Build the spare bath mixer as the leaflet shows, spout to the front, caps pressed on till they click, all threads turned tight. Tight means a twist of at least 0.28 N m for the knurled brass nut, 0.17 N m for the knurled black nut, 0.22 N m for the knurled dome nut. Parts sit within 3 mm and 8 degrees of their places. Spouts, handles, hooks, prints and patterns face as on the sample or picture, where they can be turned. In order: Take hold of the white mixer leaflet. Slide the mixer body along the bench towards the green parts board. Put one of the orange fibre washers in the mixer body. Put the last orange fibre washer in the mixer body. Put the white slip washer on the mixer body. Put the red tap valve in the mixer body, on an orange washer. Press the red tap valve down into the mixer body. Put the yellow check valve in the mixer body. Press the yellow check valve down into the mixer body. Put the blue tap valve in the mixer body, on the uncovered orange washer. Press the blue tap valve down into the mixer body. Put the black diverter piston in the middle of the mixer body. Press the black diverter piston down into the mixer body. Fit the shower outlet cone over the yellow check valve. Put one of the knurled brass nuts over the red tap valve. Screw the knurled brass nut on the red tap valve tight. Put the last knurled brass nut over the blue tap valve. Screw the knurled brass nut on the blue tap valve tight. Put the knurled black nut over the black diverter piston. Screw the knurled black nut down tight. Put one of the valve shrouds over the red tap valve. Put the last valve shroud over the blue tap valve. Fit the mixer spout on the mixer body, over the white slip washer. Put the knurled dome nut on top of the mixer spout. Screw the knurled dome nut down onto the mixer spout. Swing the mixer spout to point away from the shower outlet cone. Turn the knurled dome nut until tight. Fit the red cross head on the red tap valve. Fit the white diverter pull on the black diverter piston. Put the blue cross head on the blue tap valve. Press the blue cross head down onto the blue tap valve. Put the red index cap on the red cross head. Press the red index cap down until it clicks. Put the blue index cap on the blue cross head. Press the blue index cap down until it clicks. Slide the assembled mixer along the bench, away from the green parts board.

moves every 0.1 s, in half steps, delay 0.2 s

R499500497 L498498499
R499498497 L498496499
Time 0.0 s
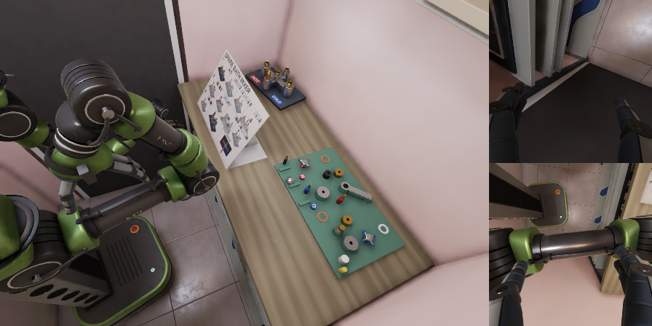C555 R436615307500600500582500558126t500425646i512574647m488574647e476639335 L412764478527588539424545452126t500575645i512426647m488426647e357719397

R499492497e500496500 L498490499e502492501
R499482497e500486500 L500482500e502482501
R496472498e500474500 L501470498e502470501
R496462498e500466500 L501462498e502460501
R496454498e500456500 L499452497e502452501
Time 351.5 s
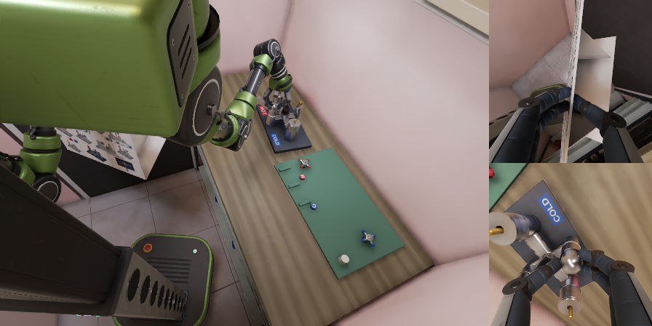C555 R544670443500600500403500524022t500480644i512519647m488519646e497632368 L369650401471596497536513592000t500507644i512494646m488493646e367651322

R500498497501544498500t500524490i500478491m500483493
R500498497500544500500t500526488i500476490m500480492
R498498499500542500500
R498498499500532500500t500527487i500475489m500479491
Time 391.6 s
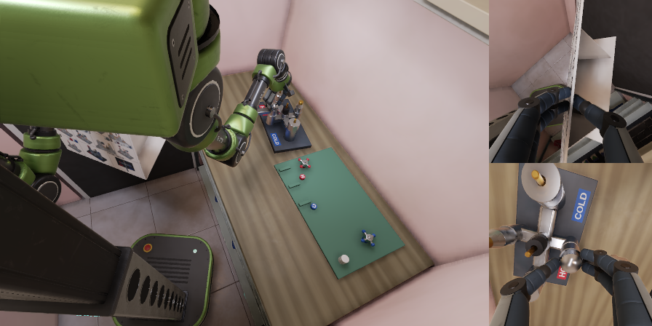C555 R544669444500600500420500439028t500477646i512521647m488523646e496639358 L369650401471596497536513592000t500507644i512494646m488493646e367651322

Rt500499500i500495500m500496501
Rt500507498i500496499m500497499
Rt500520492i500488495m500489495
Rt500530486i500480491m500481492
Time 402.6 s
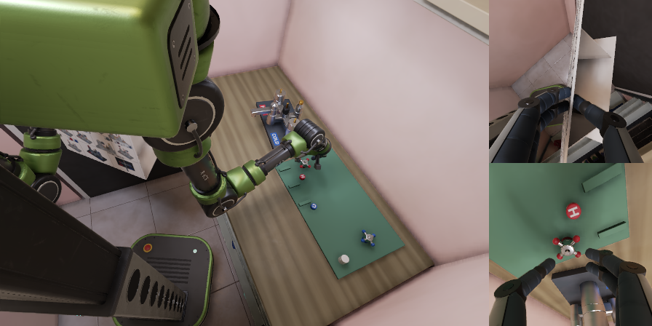C555 R577688389499596528400500495045t500468646i512530646m488530646e490650324 L369650401471596497536513592000t500507644i512494646m488493646e367651322

hold
R500500500
hold
hold
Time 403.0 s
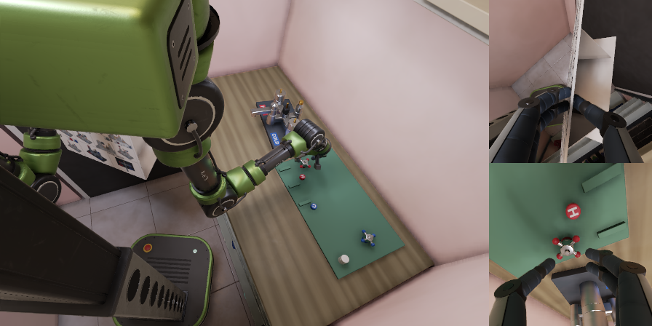C555 R577688389499596528400500495045t500468646i512530646m488530646e490650324 L369650401471596497536513592000t500507644i512494646m488493646e367651322

hold
R500510497500498500500
R500522497500496500500
R501532496
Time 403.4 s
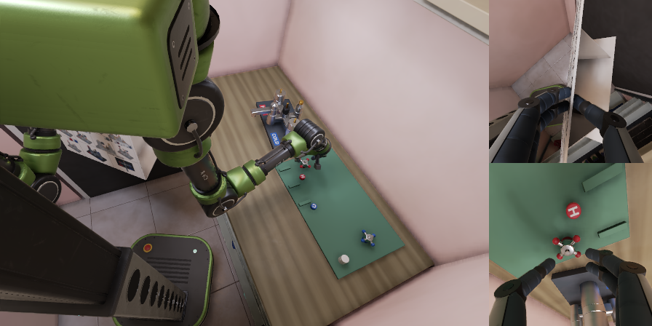C555 R577688389499596528400500495045t500468646i512530646m488530646e490650324 L369650401471596497536513592000t500507644i512494646m488493646e367651322

R500536497
R500534497500498500500
R498528499
R498518499
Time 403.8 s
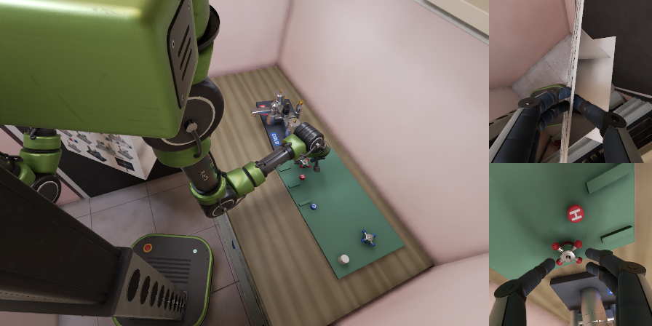C555 R577692389498596528400500494045t500468646i512530646m488530646e489650324 L369650401471596497536513592000t500507644i512494646m488493646e367651322

hold
hold
Rt500505500i500496500m500496500
Rm500495500
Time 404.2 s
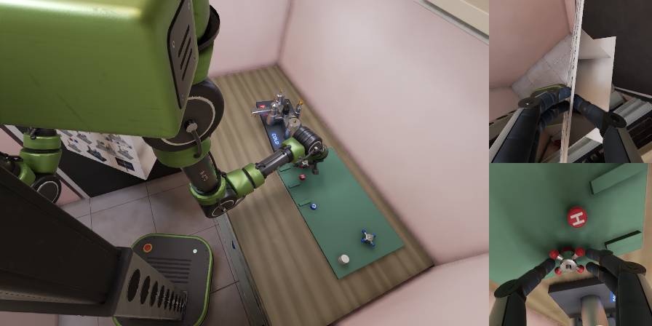C555 R577696389498596528400500493045t500468646i512530646m488530646e489650324 L369650401471596497536513592000t500507644i512494646m488493646e367651322

Rt500506500i500496500m500495500
Rt500506500i500496500m500495500
Rt500506500i500496500m500495500
Rt500501500i500496500m500499500
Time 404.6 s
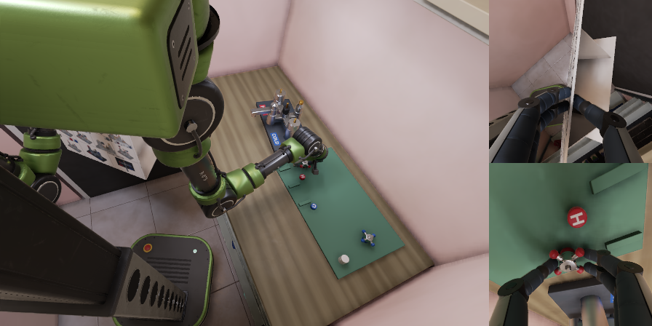C555 R577696389498596528400500493036t500473646i512527646m488526647e489650324 L369650401471596497536513592000t500507644i512494646m488493646e367651322

Rt500504498i500498499m500497499
Rt500512496i500493498m500491498
Rt500519493i500488497m500486496
Rt500519493i500487496m500484495
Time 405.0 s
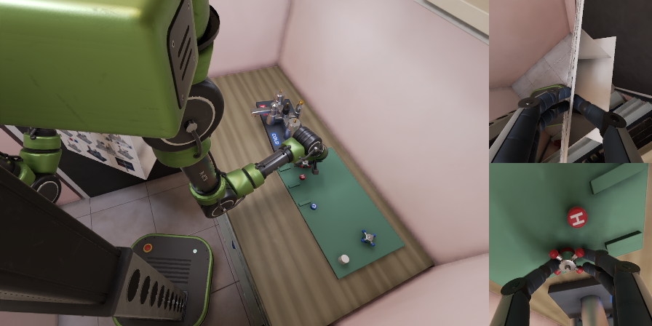C555 R577696389498596528400500493032t500476646i512524646m488525647e489650324 L369650401471596497536513592000t500507644i512494646m488493646e367651322

Ri500487496m500483494
Rm500482494
hold
Rm500483495
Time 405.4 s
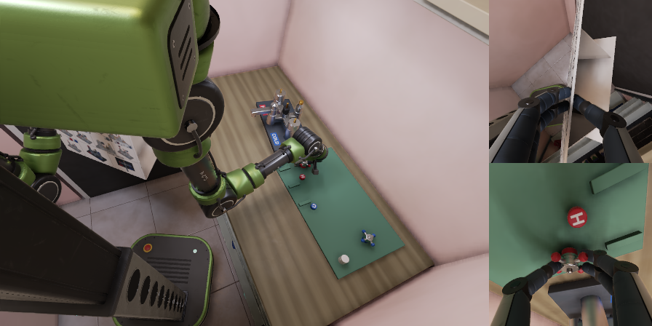C555 R577696389498596528400500493026t500480644i512522646m488524646e489650324 L369650401471596497536513592000t500507644i512494646m488493646e367651322

hold
hold
R498468499
R498438506
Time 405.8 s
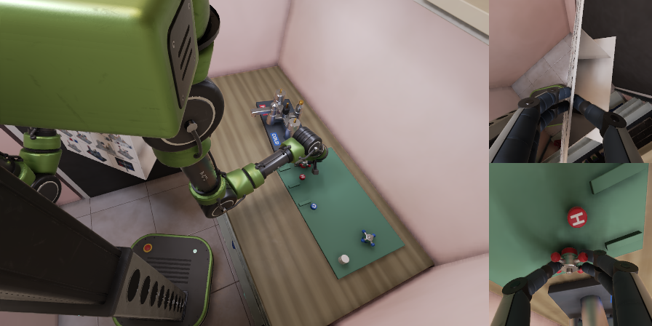C555 R577696389498596528400500493025t500480644i512521646m488524646e489650324 L369650401471596497536513592000t500507644i512494646m488493646e367651322

R499410529503506500500
R500400554504512498500
R498396578506516499500
R495396590507518497500
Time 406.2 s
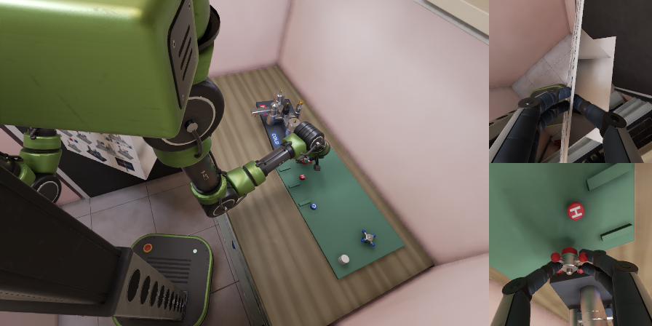C555 R577689390498596528400500494025t500480644i512521646m488524646e490650325 L369650401471596497536513592000t500507644i512494646m488493646e367651322

R493398596508518499500
R489402598508518499500
R484412604508520499500
R477428611508522499500
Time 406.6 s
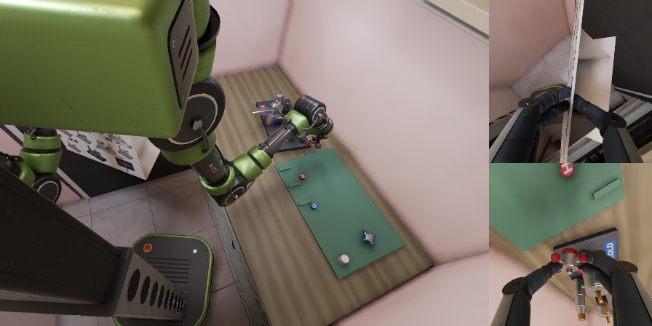C555 R577672404502595531400501504025t500480644i512521646m488524646e496647333 L369650401471596497536513592000t500507644i512494646m488493646e367651322

R469450621510524497500
R463468626510524497500
R456480629511524495500
R452488628511522495500
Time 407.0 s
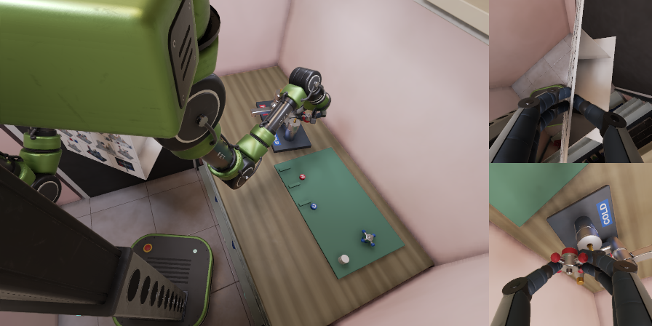C555 R573659426508593536402502518025t500480644i512520645m488524646e502642348 L369650401471596498536513592000t500507644i512494646m488493646e367651322

R446494626511522495500
R443498624509522494500
R437502622509524494500
R436506616509522494500t500514495i500488497m500486496
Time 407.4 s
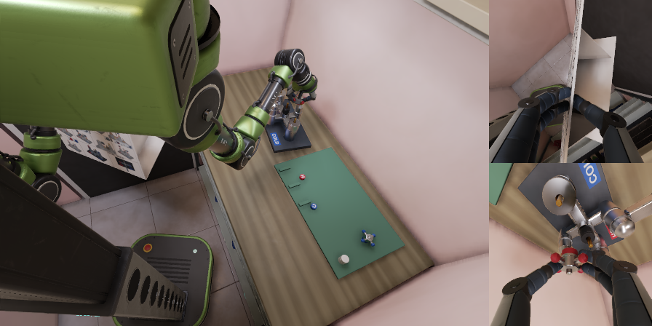C555 R565658447515591539405503531024t500480644i512520645m488523646e501636361 L369650401471596497536513592000t500507644i512494646m488493646e367651322

R441512596508518496500i500488496m500488496
R454516570505514496500t500514495i500487496
R472512539t500515495m500488496
hold
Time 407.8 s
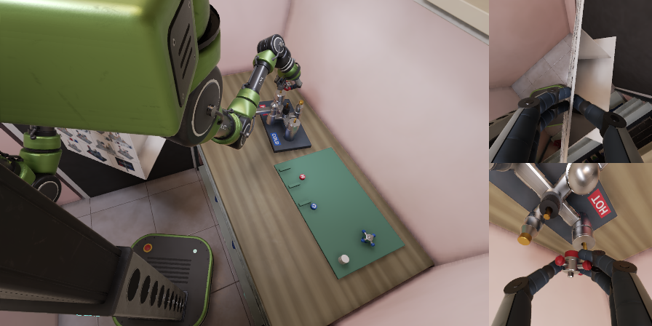C555 R557659465522589541409504541019t500483644i512520645m488518645e498630370 L369650401471596497536513592000t500507644i512494646m488493646e367651322

hold
R498498499
hold
hold
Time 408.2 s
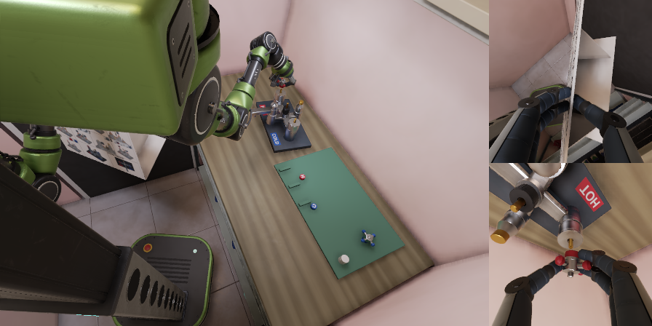C555 R553661470524588541411504545019t500483644i512520645m488518645e497628374 L369650401471596497536513592000t500507644i512494646m488493646e367651322

hold
hold
hold
hold
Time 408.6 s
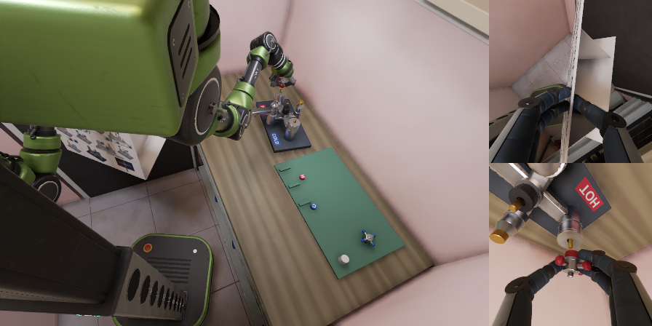C555 R553661470524588541410504544019t500483644i512520645m488518645e497628374 L369650401471596497536513592000t500507644i512494646m488493646e367651322

hold
R498500496505494494500
R499502494508488486500
R499506494514482478500
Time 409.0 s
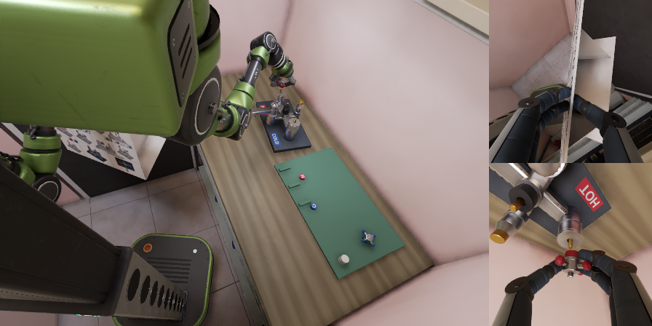C555 R553661470524588541410504544019t500483644i512520645m488518645e497628374 L369650401471596497536513592000t500507644i512494646m488493646e367651322

R499508494514478473500
R499508494513478475500
R499506494512482479500
R501502496508488486500
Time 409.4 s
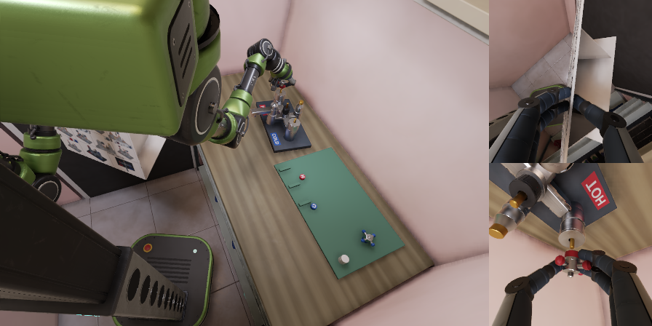C555 R554662470530582549407512536019t500483644i512520645m488518645e494634366 L369650401471596497536513592000t500507644i512494646m488493646e367651322

hold
R500498497
hold
hold
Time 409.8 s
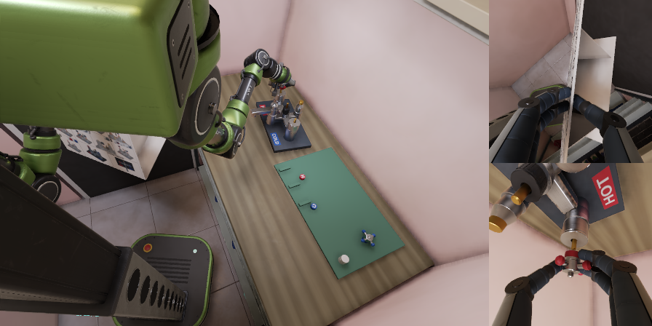C555 R554663470532577555406518530019t500483644i512520645m488518645e492637363 L369650401471596497536513592000t500507644i512494646m488493646e367651322

hold
hold
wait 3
R498504499503500500500
R498512499506500499500
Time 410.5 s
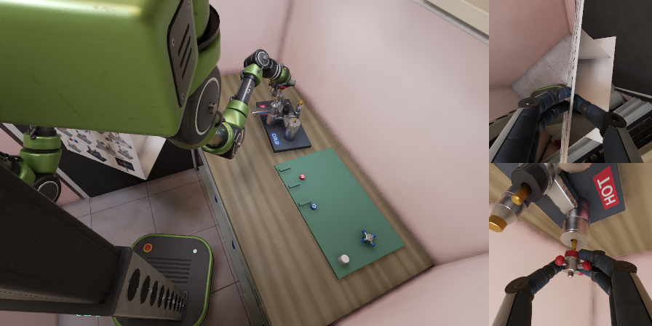C555 R554663470533577555406518530019t500483644i512520645m488518645e492637363 L369650401471596497536513592000t500507644i512494646m488493646e367651322

R498518499
R500518497
hold
R500506497
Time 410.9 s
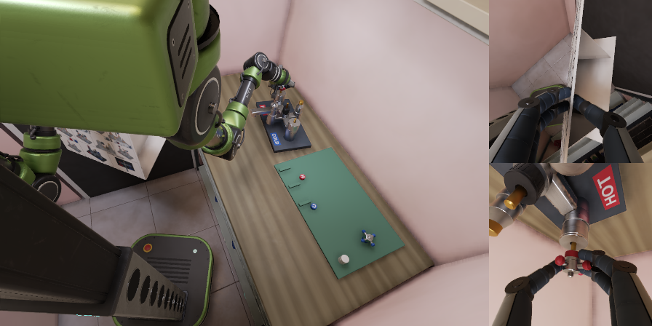C555 R554665470533576556406518530019t500483644i512520645m488518645e492637362 L369650401471596497536513592000t500507644i512494646m488493646e367651322

hold
hold
hold
R498508499t500521491i500481493m500483494
R498514499t500522490i500480492m500481493
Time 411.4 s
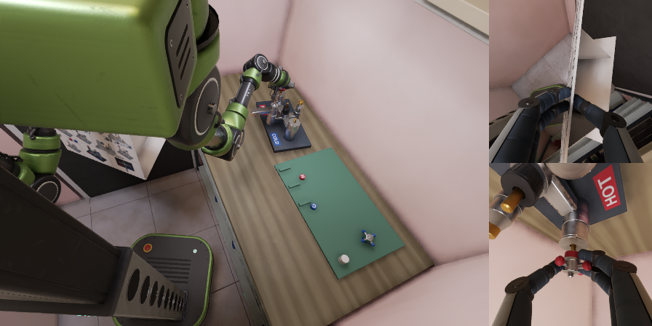C555 R554666470533575557406518530018t500483644i512519645m488518645e492637362 L369650401471596498536513592000t500507644i512494646m488493646e367651322

R500520497t500523489i500479491m500481492
R500524497i500480492
hold
hold
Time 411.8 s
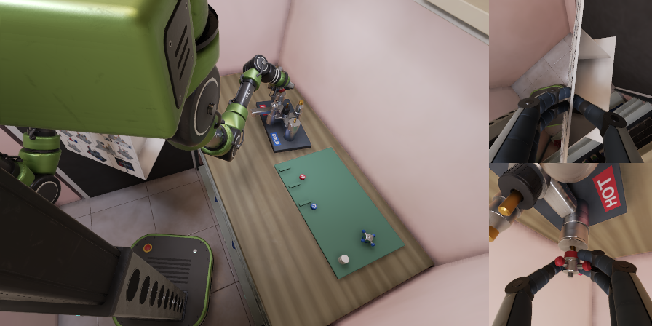C555 R554667470533575557406518530017t500483644i512518645m488517645e492637362 L369650401471596498536513592000t500507644i512494646m488493646e367651322

hold
R501518498t500524489i500479492m500481492
R501522498t500525488m500480492
R501526498
R501530498
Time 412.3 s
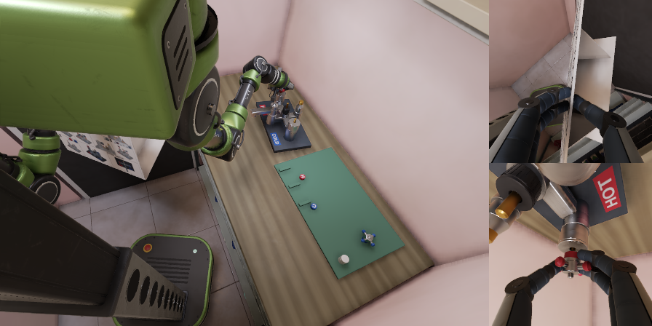C555 R554667470533575557406518530017t500483644i512518645m488517645e492637362 L369650401471596498536513592000t500507644i512494646m488493646e367651322

Rt500526486i500480493
hold
R501526498
hold
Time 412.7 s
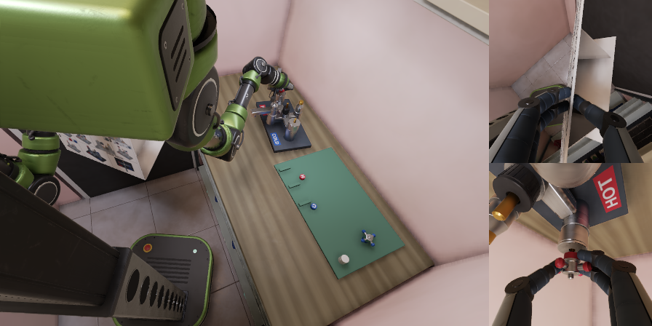C555 R554668470533575558407518531017t500484644i512518645m488517645e492637362 L368650401471596498536513592000t500507644i512494646m488493646e367651322

hold
R501526498498496503500
R501530498498494506500
R502534497500492507500
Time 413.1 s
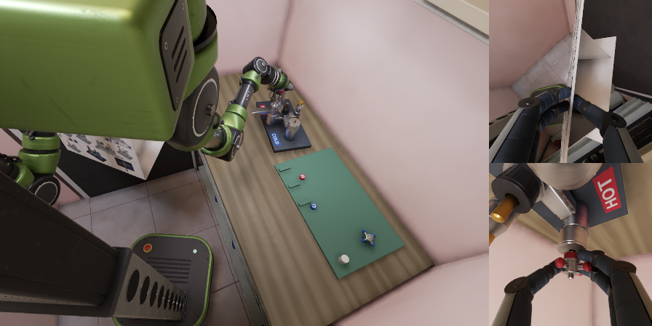C555 R554668470533575558406518530017t500484643i512518644m488517645e492637362 L369650401471596498536513592000t500507644i512494646m488493646e367651322

R502536497500492507500
Rt500527486
hold
hold
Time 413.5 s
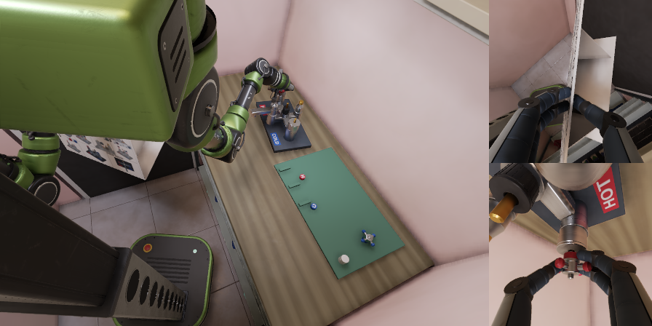C555 R554669470529575560405515527017t500483643i512517644m488516645e493638361 L368650401471596498536513592000t500507644i512494646m488493646e367651322

hold
R500518497499500502500t500515494i500490497m500490496
R500502497500500500500t500501500i500499500m500499500
R500498497t500499500i500502500m500501500
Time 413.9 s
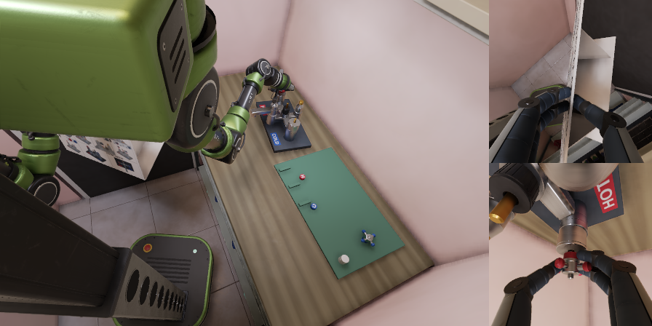C555 R554669470527575561404514526017t500483643i512517644m488516645e493638360 L368650400471596498536513592000t500507644i512494646m488493646e367651322

Rt500498500i500503501m500503500
Rt500497500i500504501m500504500
Rt500494500i500507501m500507500
Rt500492501i500510502m500506501
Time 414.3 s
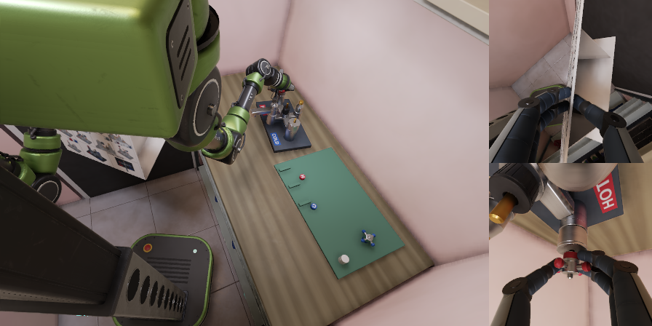C555 R554669470527575561404514526021t500481644i512518644m488518645e493639360 L369650401471596497536513592000t500507644i512494646m488493646e367651322

Rt500492502i500511503m500505501
Rt500493502i500511503
Rt500494501i500516503m500506501
Rt500488500i500526502m500514501
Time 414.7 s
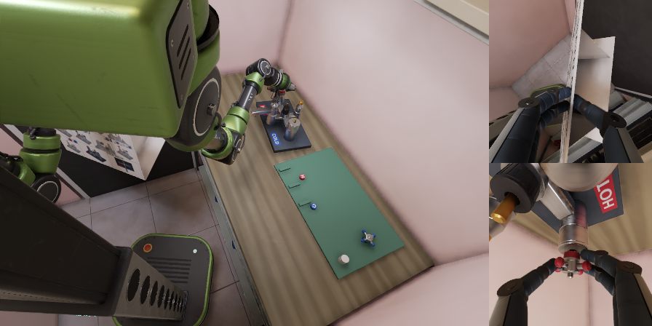C555 R554668470527575561404514526034t500473645i512523644m488525646e493639360 L369650401471596498536513592000t500507644i512494646m488493646e367651322

R497502500t500487499i500533500m500516500
Rt500490500i500533499
Ri500508499
Ri500492500
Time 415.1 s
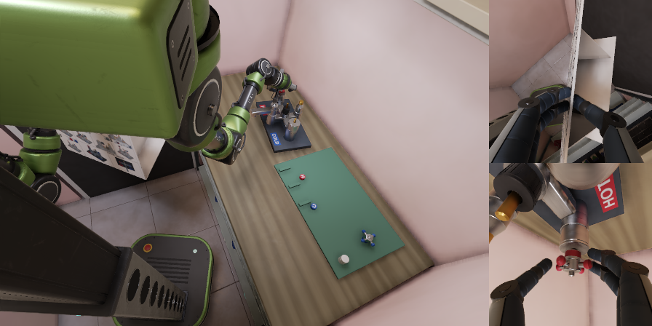C555 R554668470527575561404514526061t500461646i512542647m488537647e493638360 L369650401471596498536513592000t500507644i512494646m488493646e367651322

R498494496t500499500i500488501
R497484493i500492501
R496468492
R495446489i500498500
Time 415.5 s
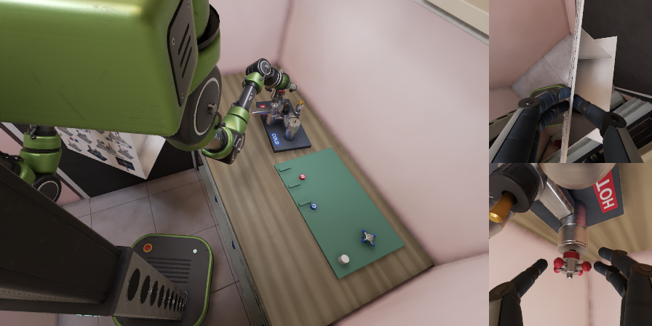C555 R554669470527575561404514526072t500456646i512547646m488542646e493638360 L369650401471596497536513592000t500507644i512494646m488493646e367651322

R497430483t500504500i500496500m500496500
R514438471499502502500t500512500i500488500m500488500
R538456454496502502500t500512500i500488500m500488500
R571480428492504504500t500512500i500488500m500488500
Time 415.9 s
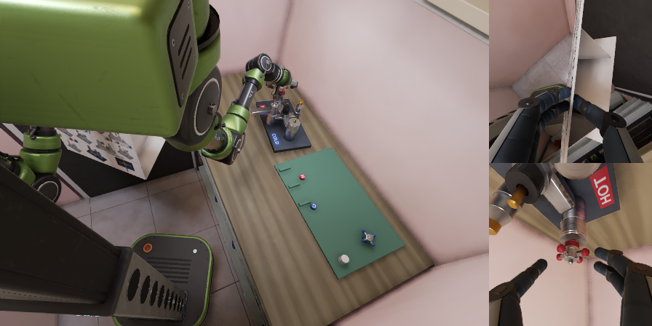C555 R553660468527575561404514526066t500458646i512542647m488541646e493639359 L369650401471596497536513592000t500507644i512494646m488493646e367651322

R597496407489504505500t500501500i500499500m500499500
R611506387487506508500t500509498i500493499m500493499
R613510377487506508500t500504500i500496500m500497500
R609510369487508508500t500504500i500495500m500495500
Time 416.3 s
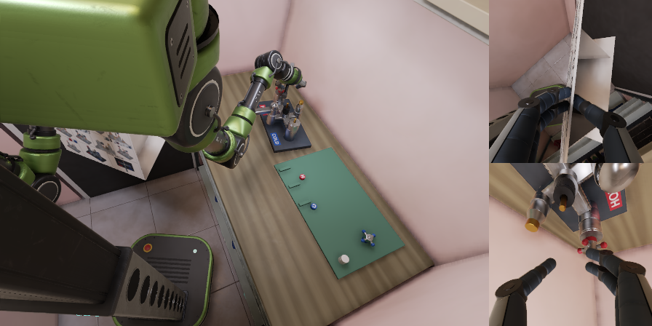C555 R565657457527578557405513528044t500469646i512531647m488530647e497640354 L369650401471596497536513592000t500507644i512494646m488493646e367651322

R604512366485508507500t500506499i500495499m500495499
R598512361485508507500t500517494i500487496m500487496
R592512359484506508500t500499500i500499500m500500501
R584514353484506508500m500504502
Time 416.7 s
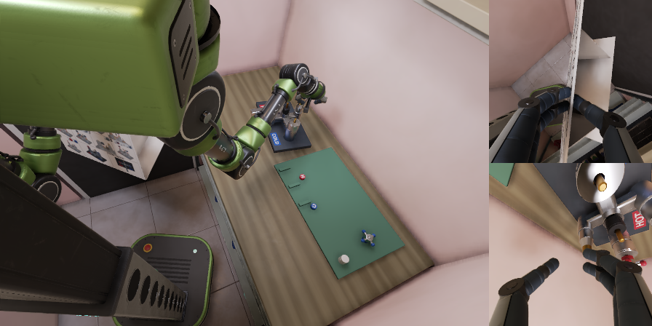C555 R583659435525583549405510531029t500477645i512524646m488523646e503641347 L369650401471596497536513592000t500507644i512494646m488493646e367651322

R577518349484506508500m500506502
R569520345484508508500
R563520344484508508500
R555520342484508508500
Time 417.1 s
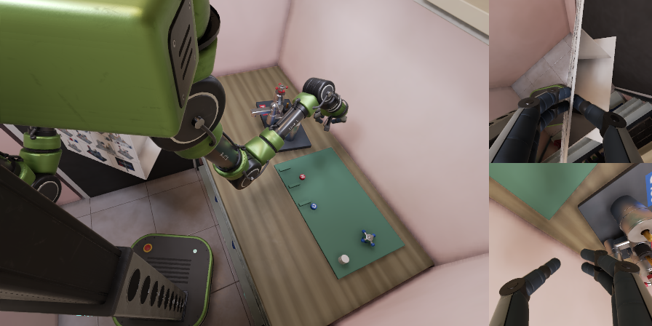C555 R596662414523588542406509532031t500476645i512524646m488524647e506642342 L369650401471596497536513592000t500507644i512494646m488493646e367651322

R547522339484508508500
R539524336484508508500
R532524336484508508500
R523526334485508511500
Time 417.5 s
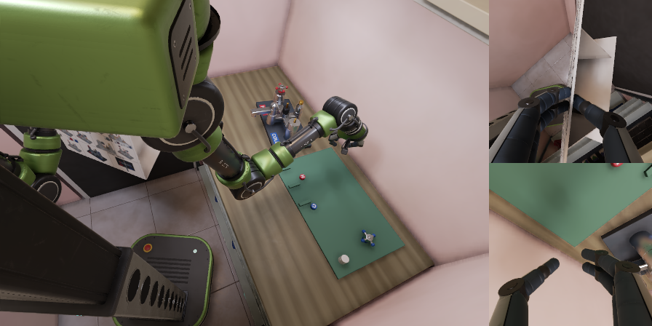C555 R606666388520592533407507536033t500475645i512524646m488525647e509643334 L369650401471596497536513592000t500507644i512494646m488493646e367651322

R514528333485508511500
R504532333485508511500
R499532334483508510500
R490534335483508510500
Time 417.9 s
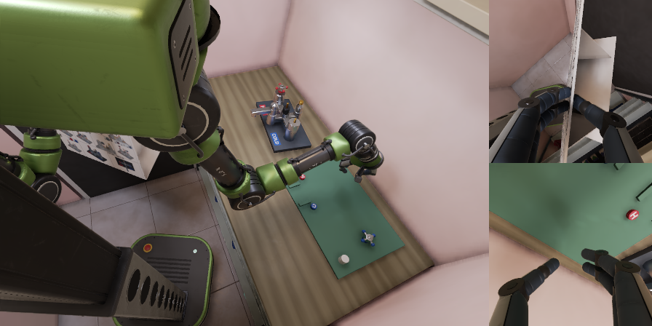C555 R611670361515596524408505539033t500475645i512524646m488525647e509645327 L369650401471596497536513592000t500507644i512494646m488493646e367651322

R483534335483508510500
R472538337485508511500
R465538339485508511500
R456542342483508513500
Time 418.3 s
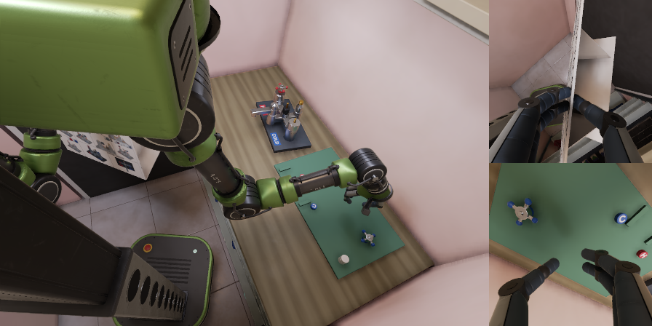C555 R610676333510598515410503543033t500475645i512524646m488525647e507646320 L369650401471596497536513592000t500507644i512494646m488493646e367651322

R452540352483506513500
R454538376486506509500
R460532405490504507500
R474528440492504504500
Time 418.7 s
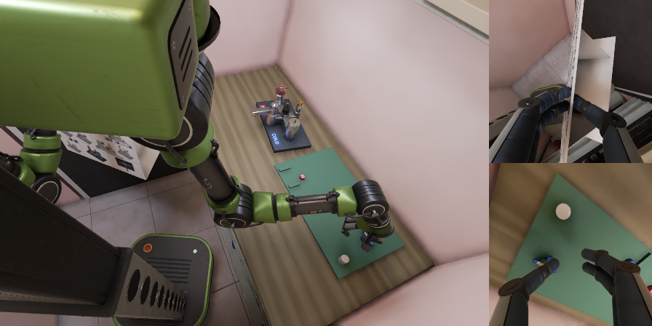C555 R604683307504600506412501547033t500475645i512524646m488525647e502648314 L369650401471596497536513592000t500507644i512494646m488493646e367651322

R485524467
R495516486
R496508495
hold
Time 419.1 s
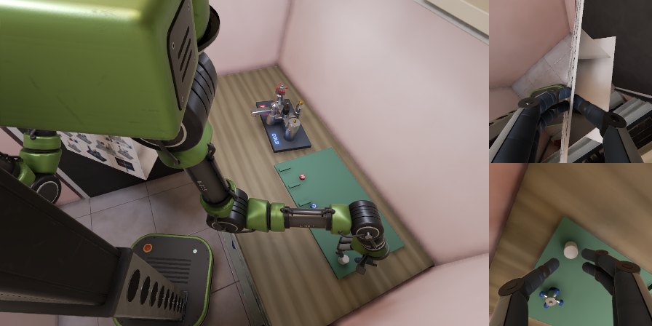C555 R599689294500600501413500549033t500475645i512524646m488525647e499648312 L369650401471596498536513592000t500507644i512494646m488493646e367651322

hold
hold
R498514499
R498530499
